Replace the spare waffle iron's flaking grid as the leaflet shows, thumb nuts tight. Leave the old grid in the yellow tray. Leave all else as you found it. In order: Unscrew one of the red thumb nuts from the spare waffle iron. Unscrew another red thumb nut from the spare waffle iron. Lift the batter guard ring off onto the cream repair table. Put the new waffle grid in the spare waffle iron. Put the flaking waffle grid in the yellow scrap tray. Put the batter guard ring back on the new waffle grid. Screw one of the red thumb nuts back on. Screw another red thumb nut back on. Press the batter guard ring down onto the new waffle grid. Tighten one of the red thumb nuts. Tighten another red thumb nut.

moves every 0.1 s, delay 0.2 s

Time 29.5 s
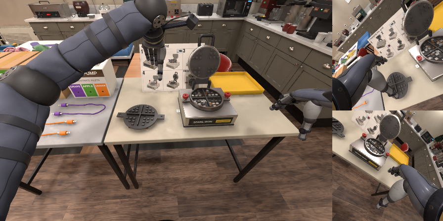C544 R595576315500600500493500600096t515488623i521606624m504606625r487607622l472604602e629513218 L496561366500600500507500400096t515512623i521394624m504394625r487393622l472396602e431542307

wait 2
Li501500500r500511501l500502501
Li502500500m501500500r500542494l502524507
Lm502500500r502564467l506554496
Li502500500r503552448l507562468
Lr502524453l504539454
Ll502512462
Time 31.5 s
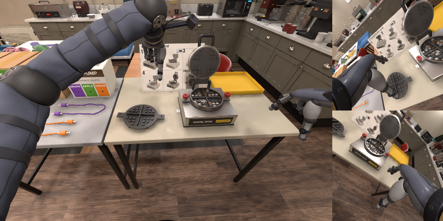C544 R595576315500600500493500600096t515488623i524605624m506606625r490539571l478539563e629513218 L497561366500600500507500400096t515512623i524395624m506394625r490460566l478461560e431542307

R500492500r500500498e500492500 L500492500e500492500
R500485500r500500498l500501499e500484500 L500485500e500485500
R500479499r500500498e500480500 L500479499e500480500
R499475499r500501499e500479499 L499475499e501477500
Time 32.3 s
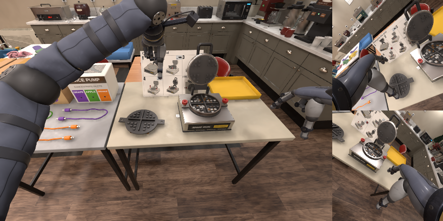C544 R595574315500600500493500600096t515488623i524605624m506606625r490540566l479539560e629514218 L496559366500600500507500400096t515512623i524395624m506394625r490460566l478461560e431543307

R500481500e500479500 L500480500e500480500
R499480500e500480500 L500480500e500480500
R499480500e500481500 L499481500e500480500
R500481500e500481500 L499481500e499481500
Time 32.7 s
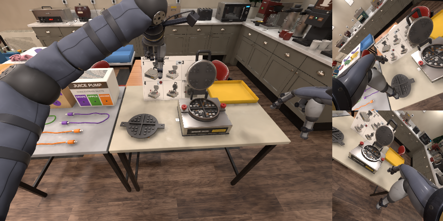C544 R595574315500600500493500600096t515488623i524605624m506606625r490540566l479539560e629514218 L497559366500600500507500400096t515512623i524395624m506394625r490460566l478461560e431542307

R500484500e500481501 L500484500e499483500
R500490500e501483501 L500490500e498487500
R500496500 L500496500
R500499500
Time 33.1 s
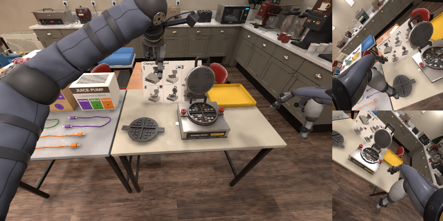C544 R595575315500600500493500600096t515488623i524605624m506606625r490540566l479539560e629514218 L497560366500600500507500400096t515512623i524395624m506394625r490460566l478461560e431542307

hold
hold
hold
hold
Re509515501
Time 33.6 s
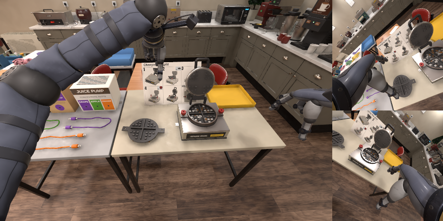C544 R595576315500600500493500600096t515488623i524605624m506606625r490540566l479539560e629513218 L497561366500600500507500400096t515512623i524395624m506394625r490460566l478461560e431542307

Re516528502
Re515530504
Re513528505
Re512528506
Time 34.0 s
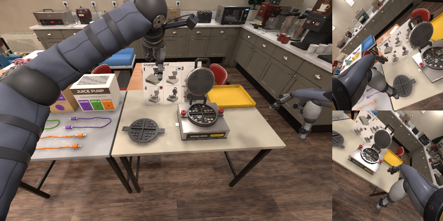C544 R595576315500600500493500600096t515488623i524605624m506606625r490540566l479539560e632519219 L497561366500600500507500400096t515512623i524395624m506394625r490460566l478461560e431542307

Rt500501500i500499500m500499500e510526507 Lt500499500i500501500m500501500
R491505501500498500500t500509501i500488501m500491500e508521511 L495506496500502500500t500491501i500512501m500509500
R479512503500495500500t500512501i500485501m500488500e508518518 L490516490500506500500t500489501i500515501m500512500
R463521506500491500500t500514501i500487500m500488500 L482529483501510500500t500485501i500513500m500512500
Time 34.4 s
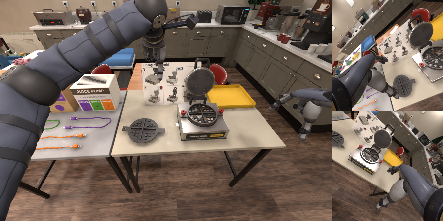C544 R594576315500600500493500600096t515488623i524604625m506606625r490540566l479539560e637532221 L496561366500600500506500400096t515512623i524396625m506394625r490460566l478461560e431542307

R448530510501486500500t500512500i500488500m500488500 L473540476501514499500t500488500i500512500m500512500
R440537511501484500500t500512500i500488500m500488500 L468548472500517499500t500488500i500512500m500512500
R437539511501484500500t500513500i500487500m500488500 L468552470500518500500t500487500i500513500m500512500
R437540511501484500500t500513500i500495500m500488500e480578567 L469553469500519500500t500487500i500505500m500512500e447533467
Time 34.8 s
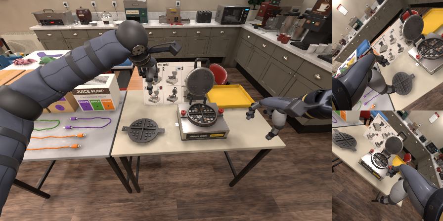C544 R576587318499600501476499597068t515505624i524586625m506590625r490540566l479539560e641544236 L487575357500600502489502401068t515495624i524414625m506410625r490460566l478461560e416552304

R437540510501483501500t500504500i500495500m500495500e469569558 L469553468500519499500t500496500i500505500m500505500e450529459
R437539510502483501500t500502500i500497500m500495500e461563548 L468553468501519499500t500498500i500503500m500505500e454526455
R437541509502483500500t500498500i500499500m500499500 L468554469501519499500t500502500i500501500m500501500
R439541510501483500500t501512498i500495499m500493498r500500499l500500499 L469553470500519499500t501487498i499505499m500507498r500500499l501500499
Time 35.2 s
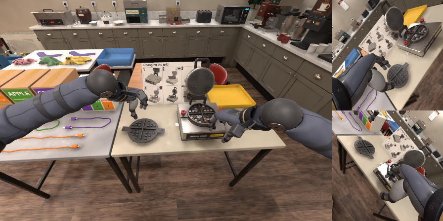C544 R548605323498600501453498588046t515516624i524576625m506578625r490540566l479539560e633577265 L474599343501600503461503408046t515484624i524424625m506422625r490460566l478461560e393567289

R442540510501484501500t500503500i500499500m500498500r501500500l501500500 L472551472500518500500t500497500i500501500m500502500r500499500l501500500
R452534508501487501500t501513498i499493499m500493499r500500499l500500499 L478542478501514500500t501487498i499507499m500507499r500500499l501500499
R465526506501490501500t499497501i500502501m500501501r500500501l500500501 L484530484500510500500t499504501i500498501m500499501r500500501l500500501
R480515504501494501500 L490518490500506500500
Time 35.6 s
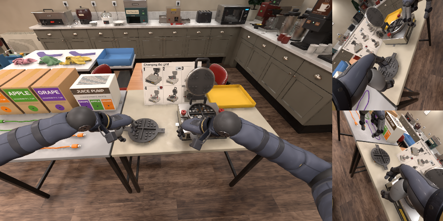C544 R522623327498600502432497574036t516522624i524573625m506573625r490540566l479539559e614598280 L461622330502600503437504422036t516478624i523427625m506427625r490460566l479461559e378575268

R494506501
R500501500t500497500
Ll500500499
hold
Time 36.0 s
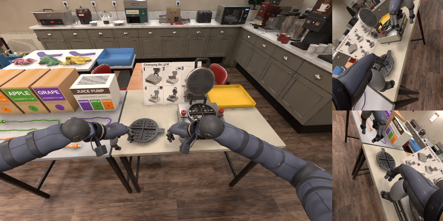C544 R515628328497600503427496569039t515520625i524574626m506574625r490540566l478539560e606603283 L457628327503600504431505427040t515480625i523426626m506426625r490460566l479461560e375576260

L500500500 B500500497
B500500490
B500500480
R502500500 B500500470
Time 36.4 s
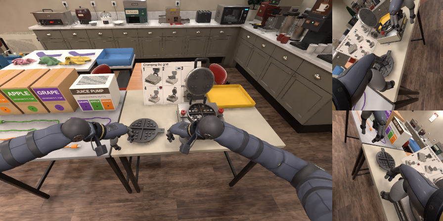C544 R515628328497600503427496569040t515519624i524575626m506574625r490540566l478539560e606603283 L458628327503600504432505427040t515481625i523425626m506426625r490460566l478461559e375576260

B501500460
B501500452
R501500500 L501500500 B501500445
L501500500 B501500438
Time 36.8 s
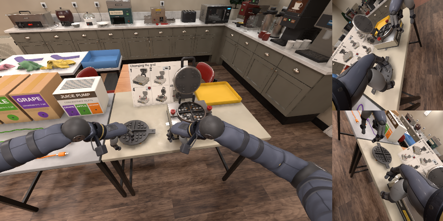C544 R515628329497600503427496569040t515519624i524575626m506574625r490540566l478539560e605603285 L458628327503600504432505427040t515481625i523425626m506426625r490460566l478461559e374576258

B501500432
B500500428
R501499500 L501500500500501500500 B500500425
B501500422
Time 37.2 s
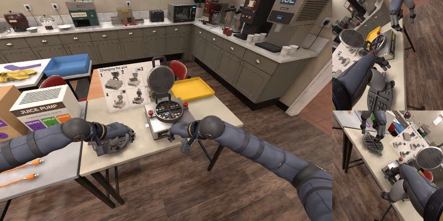C544 R515628328497600503427496569040t515519624i524575626m506574625r490540566l478539560e605603286 L458628327503600504432505427040t515481625i523425626m506426625r490460566l478461559e374576257

B501500421
B501500422
B501500423
B501500426
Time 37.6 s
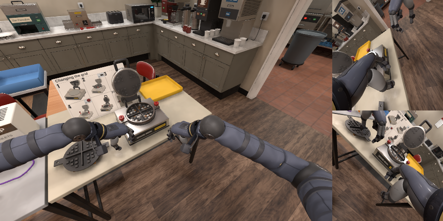C544 R515628328497600503427496569040t515519624i524575626m506574625r490540566l478539560e605603286 L458629327503600503431505428040t515481625i523425626m506426625r490460566l478461559e374576257

B501500431
B501500436
B501500442
B501500450
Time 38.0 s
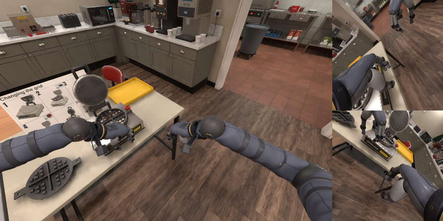C544 R515628328497600503427496569040t515519624i524575626m506574625r490540566l478539560e605603285 L458629327503600503431505428040t515481625i523425626m506426625r490460566l478461559e374576258

B500500459
R499500500 L499499499 B500500467
B500500476
L499500500500499500500 B500500486
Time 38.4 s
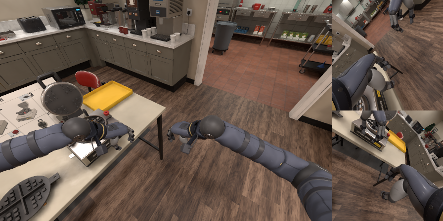C544 R515628328497600503427496569040t515519624i524575626m506574625r490540566l478539560e606603284 L458629327503600503431504428040t515481625i523425626m506426625r490460566l478461559e374576259

R498500500 L498500500 B501500495
B507500500
B517500500
R500501502 B527500499
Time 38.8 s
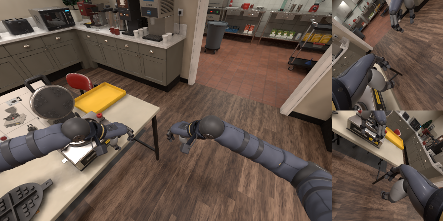C544 R514628329497600503427496569040t515519624i524575626m506574625r490540566l478539560e606603283 L457628327503600503432504427040t515481625i523425626m506426625r490460566l478461559e375576261

B536500499
L501502503 B544500498
B552500497
B558500497
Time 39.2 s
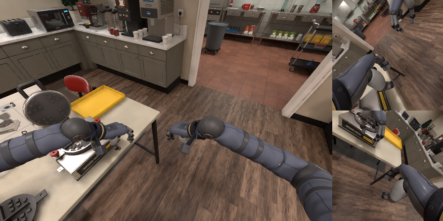C544 R514628329497600503427496569040t515519624i524575626m506574625r490540566l478539560e606603281 L457628327503600504432505427040t515481625i523425626m506426625r490460566l478461559e375576258

B562500497
B565500497
B566500497
B566500496
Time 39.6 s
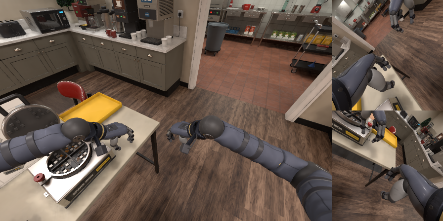C544 R515628329497600503427496569040t515519624i524575626m506574625r490540566l478539560e607603280 L458628327503600504432505427040t515481625i523425626m506426625r490460566l478461559e375576257

B564500496
B561500497
B556500497
B549500497
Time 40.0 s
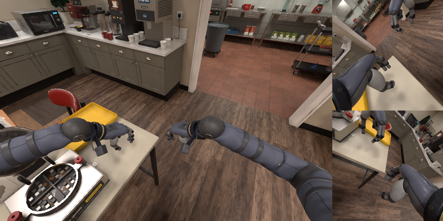C544 R515628328497600503427496569040t515519624i524575626m506574625r490540566l478539560e606603279 L458628327503600503432504427040t515481625i523425626m506426625r490460566l478461559e375576257

B541500498
B533500499
B523500499
B513500499
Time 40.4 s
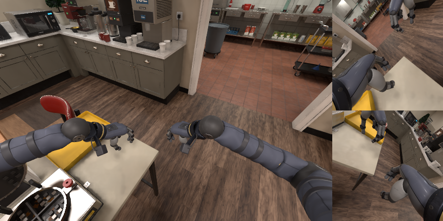C544 R515629328497600503427496569040t515519624i524575626m506574625r490540566l478539560e606603280 L458629326503600503431504427040t515481625i523425626m506426625r490460566l478461559e375576258

B505500501
B500500508
B499500517
B500500527
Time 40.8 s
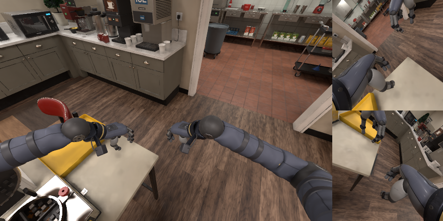C544 R515628328497600503427496569040t515519624i524575626m506574625r490540566l478539560e606603282 L458628327503600503431504427040t515481625i523425626m506426625r490460566l478461559e375576261

L498501501 B500500536
B500500545
L499500499 B500500552
R499499499 B501500558
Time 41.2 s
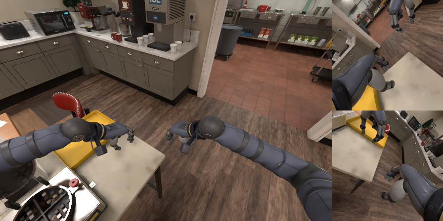C544 R515628328497600503427496569040t515519624i524575626m506574625r490540566l478539560e607603281 L457629327503600503432504427040t515481625i523425626m506426625r490460566l478461559e375576263

B501500564
L499500500 B500500570
R499500500 B500500574
B501500576
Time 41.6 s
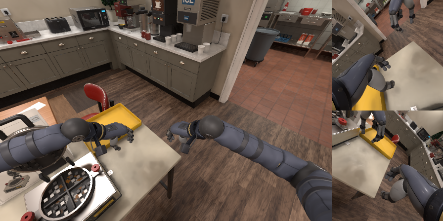C544 R514628329497600503427496569040t515519624i524575626m506574625r490540566l478539560e608603280 L457628327503600503432504427040t515481625i523425626m506426625r490460566l478461559e376576264

B501500578
R500500500500499500500 B500500579
B500500579
B501500577
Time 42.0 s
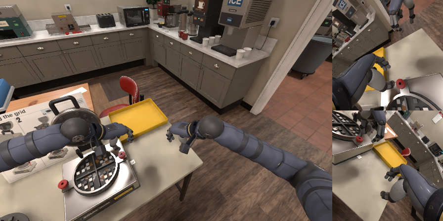C544 R514628328497600503427496568040t515519624i524575626m506574625r490540566l478539560e608603280 L457628327503600503432504427040t515481625i523425626m506426625r490460566l478461559e376575264

B501500574
B500500570
B500500565
B501500559
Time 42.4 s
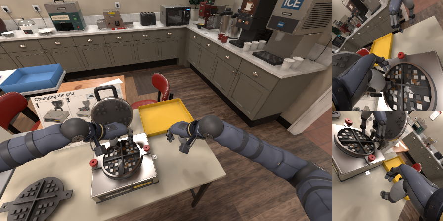C544 R514628328497600503427496568040t515519624i524575626m506574625r490540566l478539560e608603280 L457628327503600503432505427040t515481625i523425626m506426625r490460566l478461559e376575264

B501500552
L501500501 B500500544
R501500500 B500500536
B500500527
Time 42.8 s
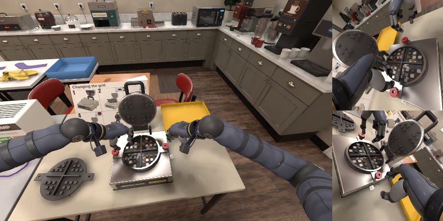C544 R514628328497600503427496568040t515519624i524575626m506574625r490540566l478539560e607603281 L457628327503600503432505427040t515481625i523425626m506426625r490460566l478461559e375575262

B500500518
R502500500500501500500 L502500500 B500500509
hold
hold
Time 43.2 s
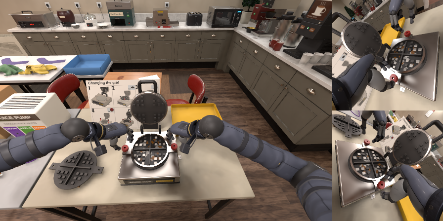C544 R514628329497600503427496568040t515519624i524575626m506574625r490540566l478539560e607603283 L457628327503600503432505427040t515481625i523425626m506426625r490460566l478461559e375576261

hold
hold
hold
hold
hold
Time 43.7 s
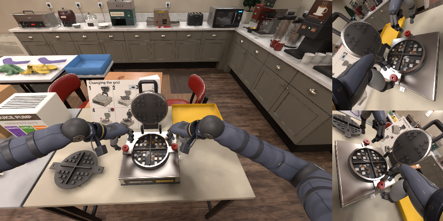C544 R515628328497600503427496569040t515519624i524575626m506574625r490540566l478539560e606603283 L458628327503600503432504427040t515481625i523425626m506426625r490460566l478461559e375576261

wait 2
R500501500500501500500t500501500i500499499m500499500 L500501500500501500500t500499500i500501500m500501500
R498505502500507500500 L499505500500507500500
R496509504499514499500t500504500i500495500m500496500 L497510501499514501500t500495500i500506500m500504500
R495514503499520499500t500505500m500495500 L496514502499520501500t500494500i500506500m500505500
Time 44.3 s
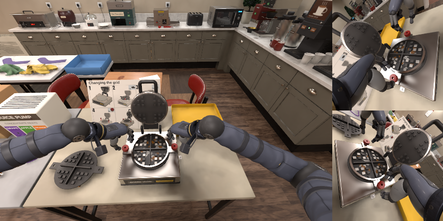C544 R515628329497600503428496569040t515519624i524574626m506574625r490540566l478539560e606603283 L458629327503600503431504428040t515481625i523426626m506426625r490460566l478461559e375576261

R496517502499521499500m500495500 L497516503499521501500i500507500m500505500
R498517501499514499500t500504500i500494500m500495500 L497516501499515501500t500495500i500507500m500505500
R500515500500507499500t500504500i500494500m500495500 L498514500500507501500t500495500i500507500m500505500
R500509499i500494500m500495500 L499509500t500495500i500502499m500505500
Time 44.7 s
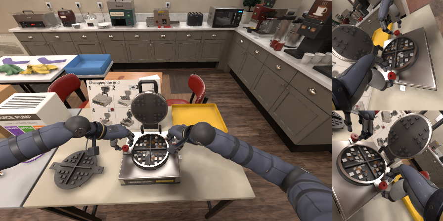C544 R513634330499600502449498586030t515524624i524570626m506569625r490540566l478539560e600609282 L456634327502600501414502448029t515475625i523432626m506431625r490460566l478461559e376576263

R500503499500498500500t500504500i500499500m501500500 L499504499500498500500t501493498i500506498m500503499
R500502500499484500500t500506499i499495499m500497499r500500499 L499502499499484500500t502477492i498513496m500509496r500500497l501500498e498506493
R500502500500469500500t502521493i498488496m500489495r500500497l501500498 L499502499499469500500t504464484i497521493m500516492e499517486
R501500500500460500500t504535485i497481493m499481492 L500502499500461501500t506461481i496523491m499519491r500500497l501499497e505533483
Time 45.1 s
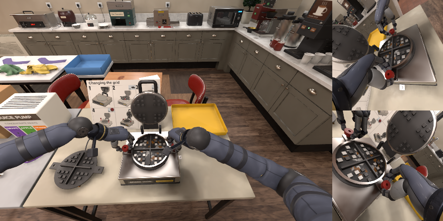C544 R513638330499600502453498588024t515527624i524566626m506566626r490540566l478539560e598611281 L456638328502600501412502453023t515473625i524435626m506435626r490460566l478461559e376578263

R501500500500455500500t504539482i497479492m499480491r500500497l501500497 L500502500500455501500i496524491r500500497e512541486
R501500501500453501500m499479490r500500497l501500497 L499501500500452500500t507462482i496523491m500519491r500500497l501500498
R501500501499453501500t502537482i498479491r500500497 L499501501501451500500r500500497l500500498
R501499501500458501500r500500497l500500498 L500501501501457500500r500500497l500500498
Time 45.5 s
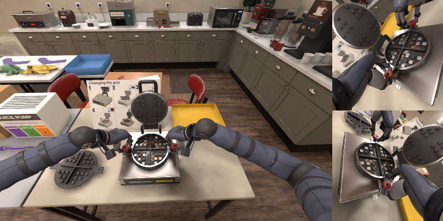C544 R513639330500600501413499549019t517530624i523564625m506565625r490540564l479540558e606602285 L456638327501600501449501414019t514470624i524436626m504435625r490460563l479460556e379590258

R500499501500475501500i497479492r500500497l500500498 L499501500500475500500
L499501500t507462481m498520491r500499497l500499498
Rt501533485i496482494m499482492r500501497l500501498 L499501500500498501500
Rt499526490i498485495m499485494l500501498
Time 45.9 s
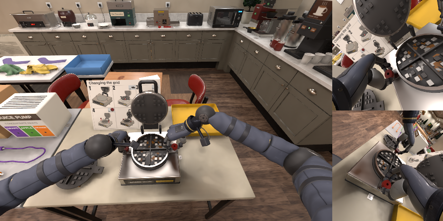C544 R513639330498600500400498495019t517530624i525563625m506565625r490540560l479540555e603597291 L456638327501600502504502400019t514470624i526437626m507435625r490460560l479460554e387601260

Rl500501498 Lt508462482r500499499l500499498
Rr499501499l500501498
Rt499524491i498486495m500486494 Lt507465485i495521492m500518492
R498499500500500501500t499511497i499494498m500494498r500501500l501500500 L499501501501499500500t503483495i497510497m500508497l500500501
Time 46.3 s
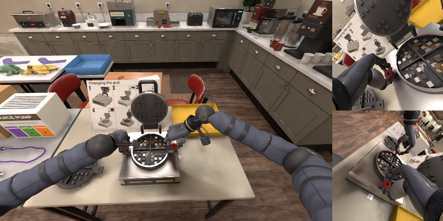C544 R513639330498600500400498494019t517530624i524563626m506565625r490541557l479541552e603597291 L456638328500600502505502400019t514470624i526437626m506435625r490459557l478459552e388602261

R496499500500500502500t500499500i500501500m500501500r501499500l500499501 L499501503502500500500t499500500i500499500m500499500r500501500
R493499500500500502500t500499500i500502500m500502500 L499500507502500500500t499501500i500498500m499498500
R489499500t500499499i500504500m500504500 L499500512t499501499i500497500m500496500
R486500505500501501500t500500499i500505500m500505500 L503500514501500500500t500500499i500495500m500495500
